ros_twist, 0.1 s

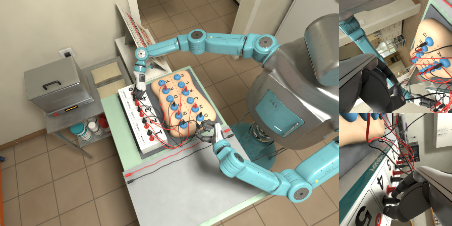R 623 -503 964, 60 -2 -80, 23 96 15, 14, tips 15 26 124, 16 65 125, 6 44 73. L 500 -137 1104, 41 -82 -39, 90 43 4, 2, tips 18 -34 107, 19 -56 108, 6 -46 62. Base. Camera 757 87 1896, -22 -39 -89, -83 56 -3

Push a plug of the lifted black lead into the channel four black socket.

right_twist: {linear: {x: 0.000, y: 0.000, z: 0.000}, angular: {x: 0.00, y: 0.00, z: 0.00}}
right_gripper: {position: 0.017}
right_thumb: {thumb_x: 0.003, thumb_y: 0.011, thumb_z: 0.001}
right_index: {index_x: -0.002, index_y: 0.022, index_z: -0.006}
right_middle: {middle_x: 0.000, middle_y: 0.000, middle_z: 0.000}
left_twist: {linear: {x: 0.000, y: 0.000, z: 0.000}, angular: {x: 0.00, y: 0.00, z: 0.00}}
left_gripper: {position: 0.000}
left_thumb: {thumb_x: 0.000, thumb_y: 0.000, thumb_z: 0.000}
left_index: {index_x: 0.000, index_y: 0.000, index_z: 0.000}
left_middle: {middle_x: 0.000, middle_y: 0.000, middle_z: 0.000}
cmd_vel: {linear: {x: 0.000, y: 0.000}, angular: {z: 0.00}}
